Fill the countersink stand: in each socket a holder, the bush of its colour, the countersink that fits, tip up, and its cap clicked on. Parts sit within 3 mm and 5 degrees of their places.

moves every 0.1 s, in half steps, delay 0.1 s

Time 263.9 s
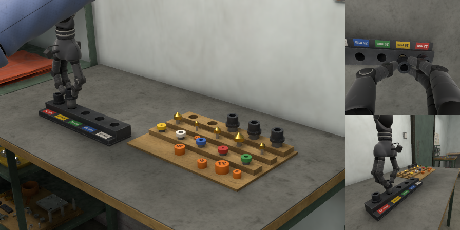C523 R409663688496600504428495569021t500479676i515521677m485524678e474541604

R497504500
R497502500
hold
hold
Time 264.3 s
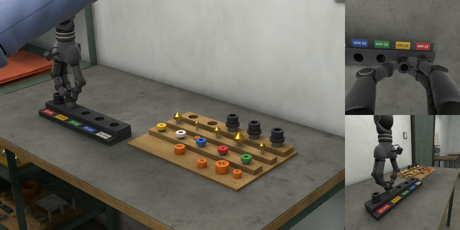C523 R409665688496600503428495569021t500479676i515521677m485524678e474542604

R497502498503498500500
R497510498
R497518498504500498500e504510501
R497520498504500498500
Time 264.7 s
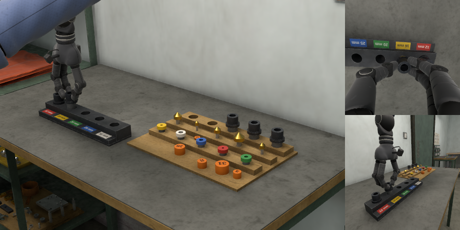C523 R409667687496600505428494569021t500479676i515521677m485524678e475543604

R497518498
R497514498
R497508500
hold
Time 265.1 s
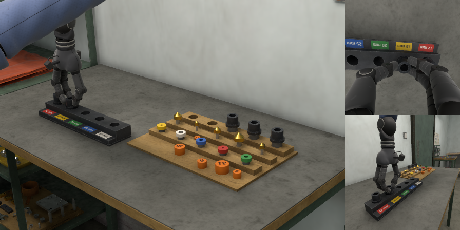C523 R409671687497600506428494569021t500479676i515521677m485524678e476545605

hold
R497500500t500521491i500486495m500481493
Rt500507497i500495498m500493498
Rt500499500i500501500m500501500
R497498500t500498500i500502500m500502500
R497494500t500497500i500503500m500503500
R497486500t500496500i500504500m500504500
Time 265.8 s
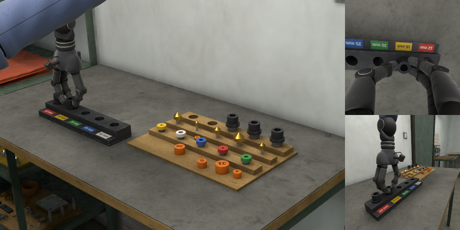C523 R409671687497600506427493569026t500476676i515523677m485526678e476546605

R497470500t500487500i500512500m500511500
R498458499t500489500m500508500
R502458497m500505500
R509468495i500503500e502478481
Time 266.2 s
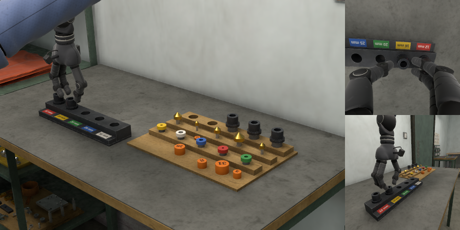C523 R409665687497600507427493569047t500465676i515534678m485535678e476543603

R525480491
R542492485
R565498477
R582498472
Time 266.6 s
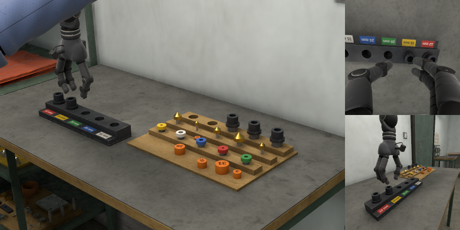C523 R416662684497600507428493569049t500464676i515535678m485535678e478540598

R591498467e538504431
R595498465e534502430
R598496464498502499500e532502429
R598496464e529504429
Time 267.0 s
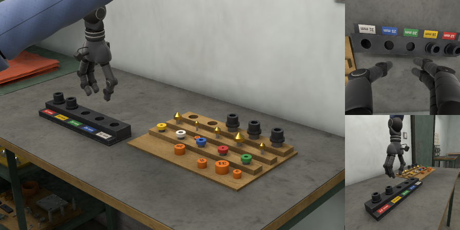C523 R436662677497600507428493569049t500464676i515535678m485535678e486540583

R601498464498500499500e527506432
R601498464e524508436
R598498464e522508439
R601498464e518508441
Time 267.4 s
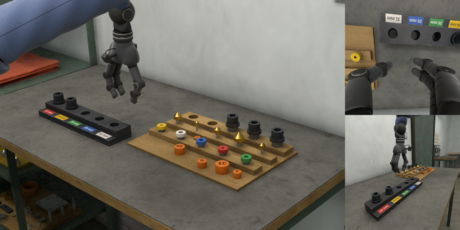C523 R458662670496600506428493569049t500464676i515535678m485535678e491541568

R601498464e516508444
R599496463498500499500e513508450
R599496463e513508454
R601496464e510506457
